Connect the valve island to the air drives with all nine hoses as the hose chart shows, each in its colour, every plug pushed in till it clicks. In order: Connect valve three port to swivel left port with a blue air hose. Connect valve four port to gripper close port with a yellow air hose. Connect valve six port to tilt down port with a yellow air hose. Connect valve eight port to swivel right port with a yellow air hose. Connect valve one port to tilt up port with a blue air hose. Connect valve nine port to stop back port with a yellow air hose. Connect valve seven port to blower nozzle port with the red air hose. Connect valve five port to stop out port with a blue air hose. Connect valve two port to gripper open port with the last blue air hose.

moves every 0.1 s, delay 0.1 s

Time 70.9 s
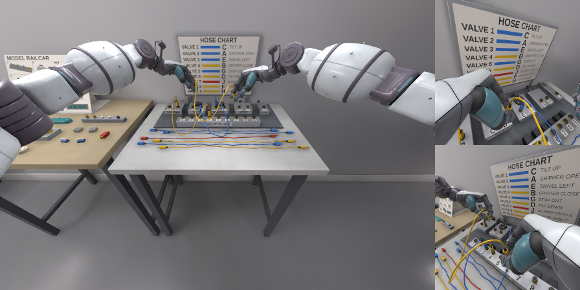C540 R519564414437573475464500593000t523545652i526572654m509556579e621536308 L468561442566573483475499403000t523456653i524429654m509445579e397536319 E500540

R493526510499499505500 L507526512e523517508
R496528505 L503528506500499499500e511516503
R497525503 L502525504e506514501
R498521501 L501521502e504511501
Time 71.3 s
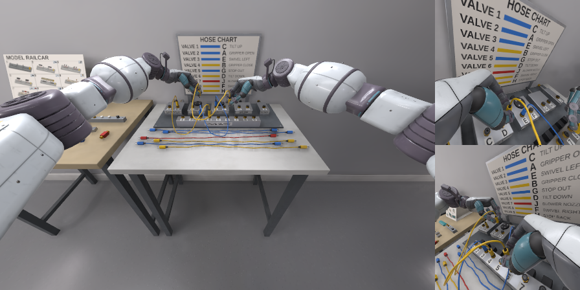C540 R516575419433569473462500593000t523545652i526572654m509556579e617544310 L471572448570569481474500403000t523456653i524429654m509445579e404543322 E500540

R499514501 L500514501e502508501
R500506501 L500505501e501502500
hold
hold
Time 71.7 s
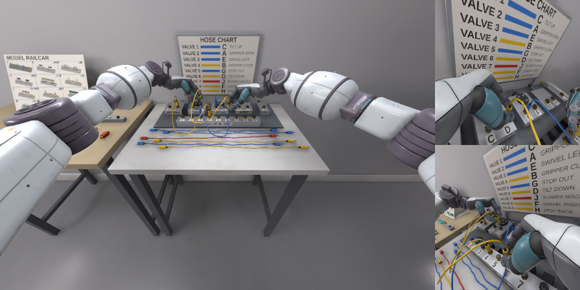C540 R516580419433569473462500593000t523545652i526572654m509556579e616546310 L471577448570569481475500403000t523456653i524429654m509445579e405545322 E500540

hold
hold
hold
R498504499 L501504500503500500500t504479492
R497507498 L502506500505500500500
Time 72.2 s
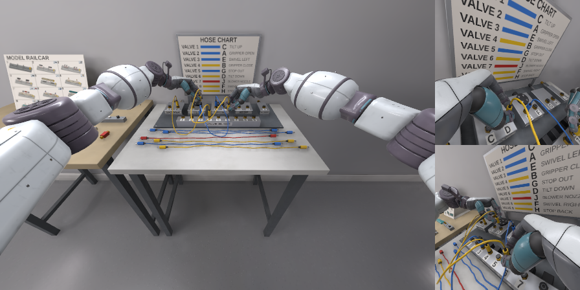C540 R516580419433569473463500593000t523545652i526572654m509556579e616546310 L471577448570569482475500403000t523456653i524429654m509445579e404545322 E500540

R497509499 L501508500
R499507500 L500506500
hold
Rt501520492i502480492
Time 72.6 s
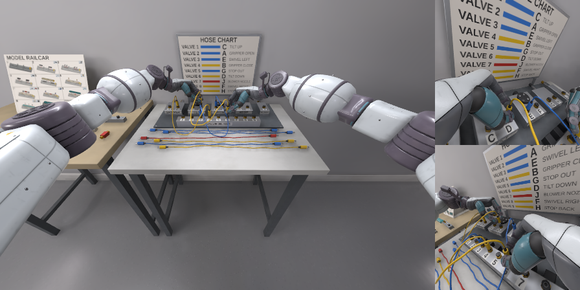C540 R515583419433569473463500593000t523545652i526572654m509556579e616547310 L472580448570570484475504403000t522456652i524428654m509445579e403547321 E500540

L500500500
hold
R500501500
hold
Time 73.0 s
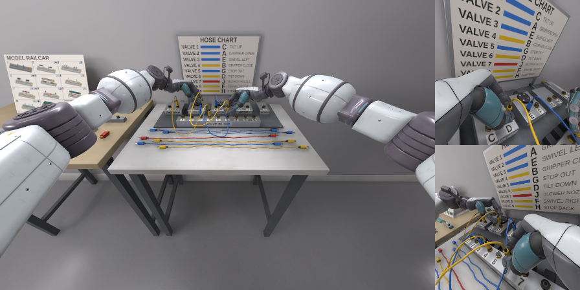C540 R515583419433569473463500593000t520545652i524572654m509556579e616548310 L472580448570570484475504403000t522456652i524428654m509445579e403547321 E500540

hold
R500499499 L500499500
R499500498 L500499499
R499502499 L500501499
